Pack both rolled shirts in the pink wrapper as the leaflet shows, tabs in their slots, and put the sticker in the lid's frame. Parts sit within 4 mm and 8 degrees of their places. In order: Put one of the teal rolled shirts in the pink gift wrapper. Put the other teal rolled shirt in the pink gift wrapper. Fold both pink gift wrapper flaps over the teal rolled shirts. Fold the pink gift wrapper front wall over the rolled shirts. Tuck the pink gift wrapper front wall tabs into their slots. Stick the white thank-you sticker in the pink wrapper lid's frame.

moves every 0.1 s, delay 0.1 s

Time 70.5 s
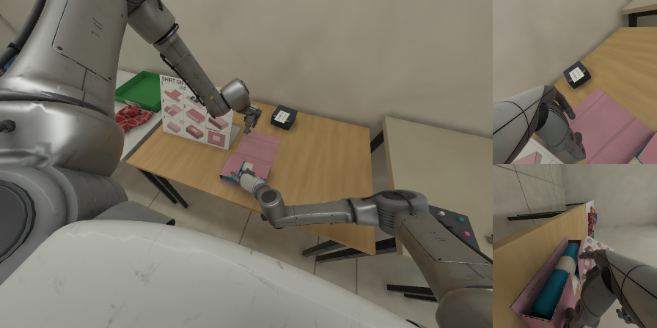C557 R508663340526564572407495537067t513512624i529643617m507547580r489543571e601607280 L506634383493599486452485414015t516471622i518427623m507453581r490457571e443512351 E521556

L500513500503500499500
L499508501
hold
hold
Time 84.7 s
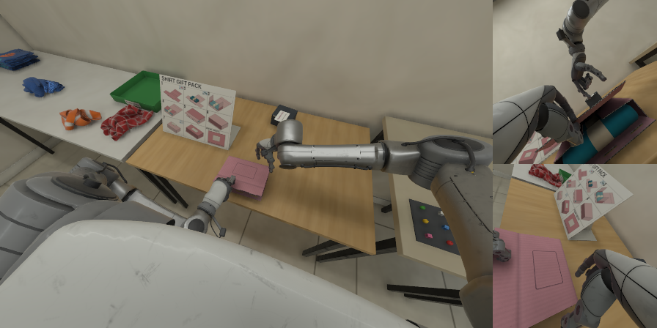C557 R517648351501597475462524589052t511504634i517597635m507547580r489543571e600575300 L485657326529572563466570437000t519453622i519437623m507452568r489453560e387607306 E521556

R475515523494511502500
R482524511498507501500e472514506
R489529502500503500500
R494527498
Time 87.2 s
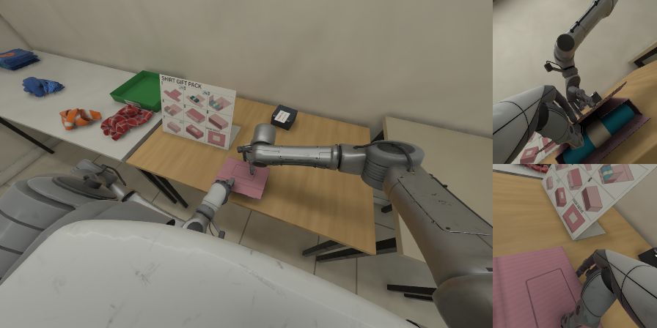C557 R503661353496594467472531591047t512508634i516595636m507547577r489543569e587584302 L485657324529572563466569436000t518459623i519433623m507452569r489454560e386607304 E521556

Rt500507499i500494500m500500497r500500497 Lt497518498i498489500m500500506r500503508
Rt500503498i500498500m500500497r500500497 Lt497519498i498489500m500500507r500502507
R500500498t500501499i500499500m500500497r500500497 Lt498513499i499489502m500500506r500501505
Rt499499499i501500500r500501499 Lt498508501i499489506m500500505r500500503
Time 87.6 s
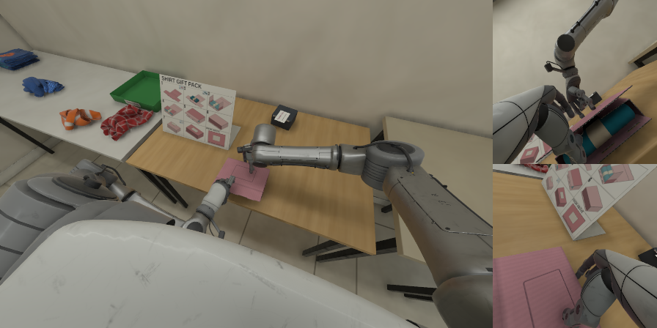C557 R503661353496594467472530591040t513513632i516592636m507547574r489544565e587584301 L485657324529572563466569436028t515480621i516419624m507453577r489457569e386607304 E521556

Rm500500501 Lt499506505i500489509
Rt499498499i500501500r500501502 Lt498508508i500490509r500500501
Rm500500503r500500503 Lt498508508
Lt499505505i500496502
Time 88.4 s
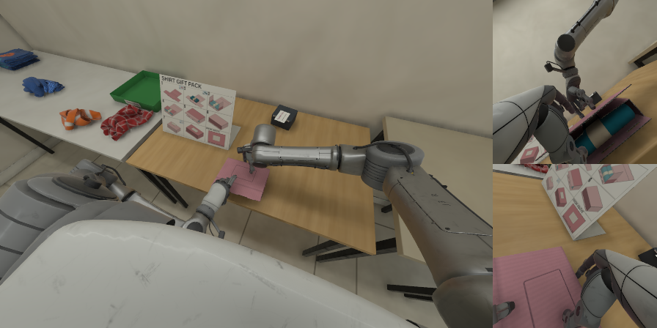C557 R502661353496594467472530591043t512512632i516594636m507547577r489544568e587584301 L485657324529572563466569436046t512491631i516405636m507453580r489457571e386607304 E521556

Rm500500501 Li500502498
Rt499494502i500503500r500500501 L501497498
L501491493499502498500
Rt499495502 L500483488497504495500
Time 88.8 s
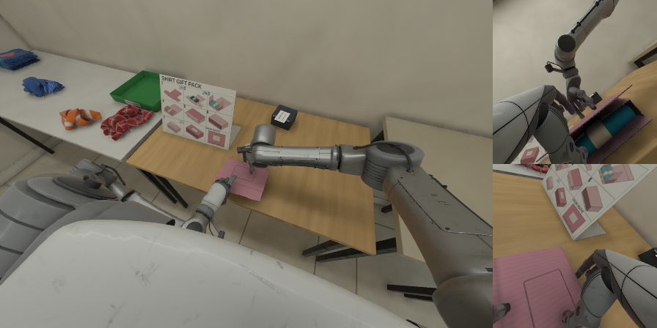C557 R502661353496594467472530591048t512507633i516596636m507547578r489544570e587584301 L485655323530572562466569436044t512490632i516407634m507453580r489457571e385607304 E521556

Rt499497501i500501500m500500502r500500502 L494474494497503496500e486478506
Ri500501500 L488467507498501498500e483468511
Rt500498500 L498470519e492475515
L514479525e505489518
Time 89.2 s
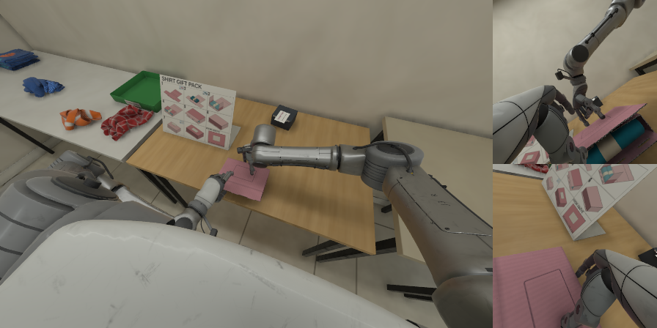C557 R503661353496594467472530591051t511504634i516597636m507547580r489544571e587584302 L483644325534573559467568435044t512490632i516407634m507453580r489457571e380597308 E521556

L517489518500500500500
Rt500499500 L509495507
hold
hold
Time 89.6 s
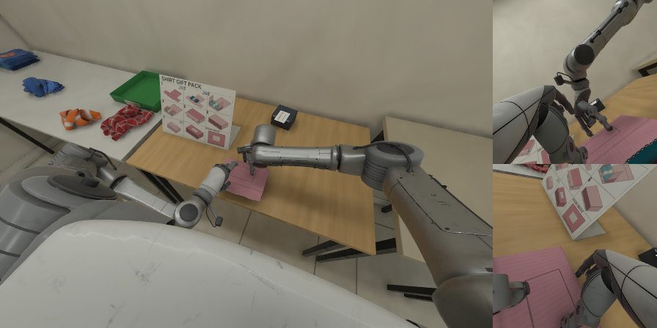C557 R502662352496594467472530591052t511504634i516597636m507547580r489544572e587584301 L487641330534573559467568434044t512490632i516407634m507453580r489457571e382597311 E521556

hold
R500500498 L500510496
R500500497500501501500 L500521494500501500500
R500500496t500501500 L499528492
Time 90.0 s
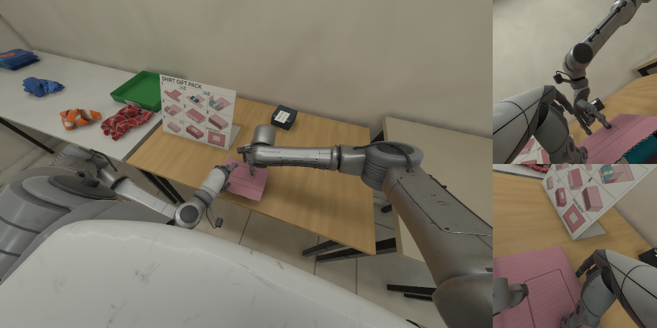C557 R502662352495594467472530591053t511503634i516597636m507547580r489544572e587584301 L486646329535573559467568435044t512490632i516407634m507453580r489457571e383599310 E521556

R500499496 L499528493e505510497
R500499496 L500526497498500501500t500501500
R500499496 L502522501497500501500
L502518503497500501500
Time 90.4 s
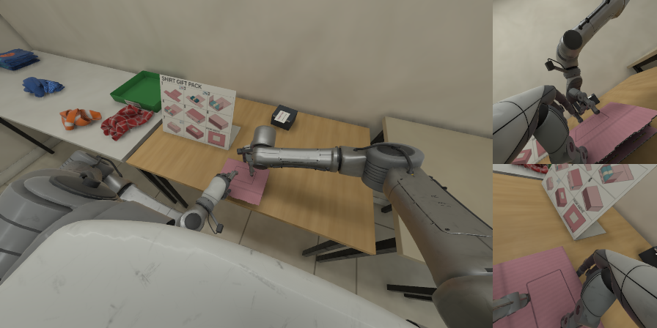C557 R502662351495594467473530591053t511504634i516598635m507547580r489544572e588585301 L486657328535575557466567434043t512489632i516407634m507453580r489457571e385603308 E521556

L503516505497500501500
R500500499 L503514507497500501500t499505500
Ri501498500 L504512508497500501500
L504507508498500501500t499505500
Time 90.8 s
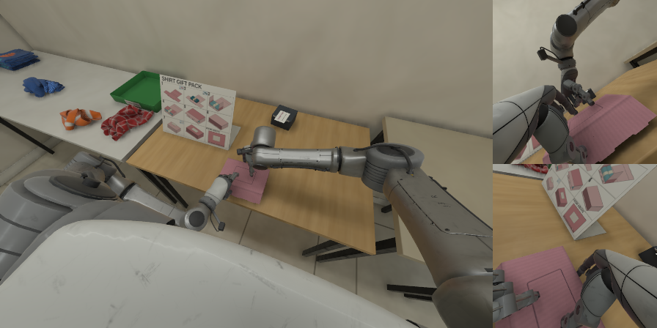C557 R502662351495594467473530591053t511504634i516599635m507547580r489544572e588585301 L487663330534578553465563431045t512491632i516407634m507453580r489457571e386604309 E521556

Ri501498500 L503501508498500501500
Ri501498500 L502499506
L502500505499500501500e503496508
Ri501497501 L502501504499500501500t500498500
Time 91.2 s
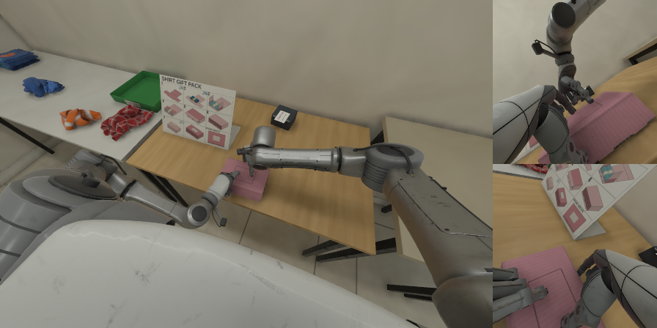C557 R502662351495594468473530591053t511504634i516599635m507547580r489544572e587585301 L488663333532580551464560429048t511494632i516407634m507453580r489457571e387603311 E521556

R500499498500500500500i501496501 L502502504
L502502504499500500500t500497500
Ri502494501 L502502504
Ri502493501 L503502505t501497500
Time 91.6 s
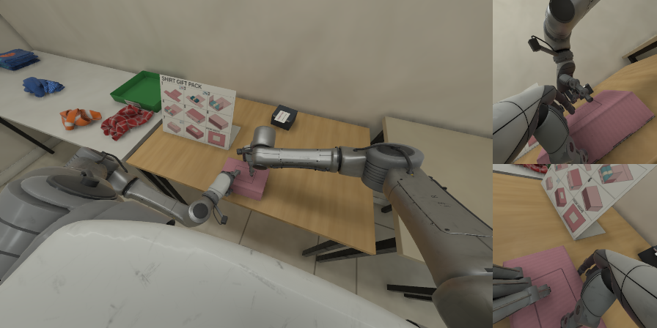C557 R502662352495595468473530592054t511504634i515601635m507547580r489544572e588585301 L488664334532581549464558427047t512493632i516407634m507453580r489457571e388602312 E521556

Ri502492501 L503501506
L504502507501500500500t501496500
Ri503490501 L503502507t501496499
Ri503488501 L502502503501501500500t501495499
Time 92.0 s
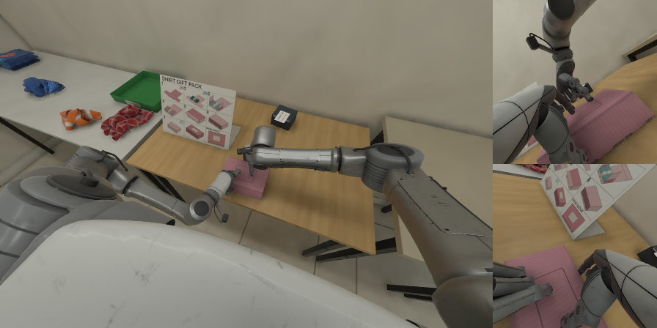C557 R502662352495595468474530592055t511504634i515603634m507547580r489544572e588585301 L489664335531582548463556426047t512493632i516407634m507453580r489457571e388602313 E521556

Ri504487502 L501502499501501499500
Ri504486502 L500502497500500499500
Ri504485502 L500501496499500500500
L501501498499500501500
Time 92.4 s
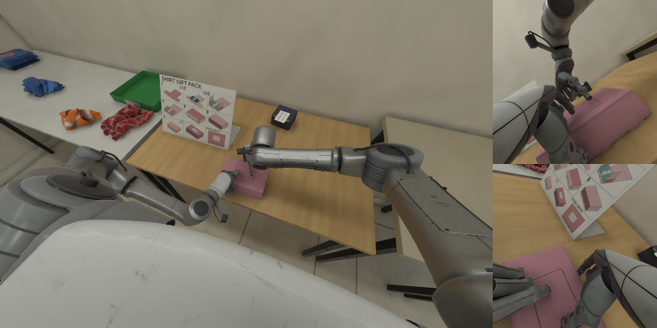C557 R502662352495595468474530592053t511504634i516600635m507547580r489544572e588585301 L488665334531583546463555425044t512490632i516407634m507453580r489457571e387601312 E521556

Ri503487501 L502502501498500501500
L502502503
L502502504t500499500
Ri502487500 L502502504
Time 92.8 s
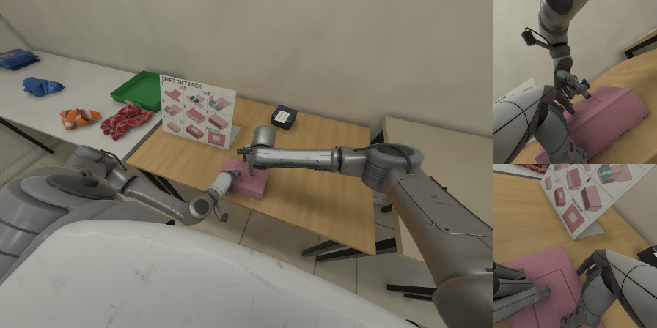C557 R502662352495595468474530592053t511504634i516599636m507547580r489544572e588585301 L488666334529585543462552423043t512489631i516407634m507453580r489457571e387601313 E521556

Lt500500501
L502502504501500499500
hold
hold
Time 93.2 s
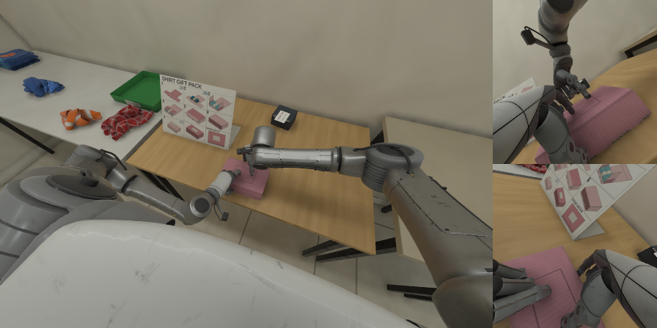C557 R502662352495595468474530592052t511504634i516598635m507547580r489544572e588585301 L489666334529586542462551422045t512491632i516407634m507453580r489457571e387601313 E521556

R499500498 L500499498505500499500t500499500
R500500500 L497495493507500498500
R501499501i502488501 L494487489509501497500e495500495
R501498501i502492501 L491479487509501497500e492495495
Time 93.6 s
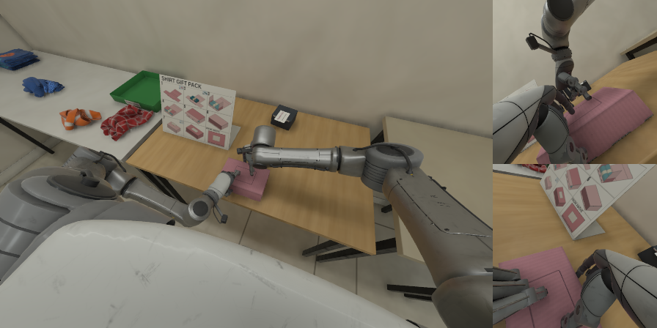C557 R502662352495594468474530592049t511504634i517592635m507547580r489544572e587585301 L488664332530583546463555425045t512491632i516407634m507453580r489457571e387601311 E521556

Ri501496501 L491478487508500497500e491494495
Ri500499500 L492481489507500497500
Ri500501500 L496488494
Ri499503500 L499495497
